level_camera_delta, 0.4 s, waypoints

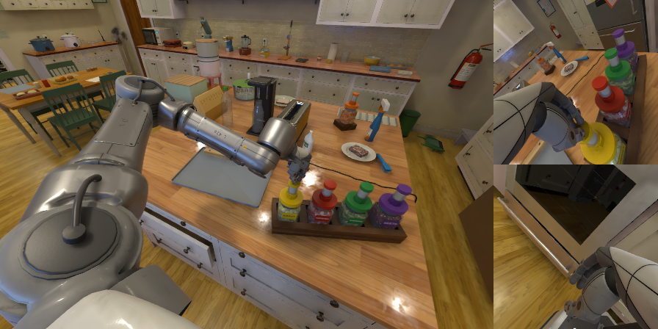R 221 1132 -324, 0 100 1, -23 1 -97, 30, tips 15 28 134, 25 74 135, 6 74 135, -11 74 131. L 165 451 464, 1 100 0, -73 1 -69, 4, tips 17 -42 133, 25 -62 134, 6 -63 134, -11 -43 71. Base. Head 35 40. Camera 1603, 0 64 77, 100 0 0

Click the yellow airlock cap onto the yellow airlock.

R501500501500500500499t500500500i500500500 L500473501499502501558t494532502i501476501m501475501r500500500 B500500500
